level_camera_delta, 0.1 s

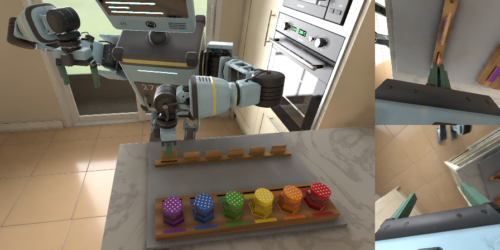R -380 353 762, 0 100 0, 98 0 -20, 110. L -62 538 597, 0 100 -1, 12 -1 -99, 4. Base. Camera 608, 0 58 82, 100 0 0

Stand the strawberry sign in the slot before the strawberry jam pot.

R500500500 L533467491500500500496 B500500500
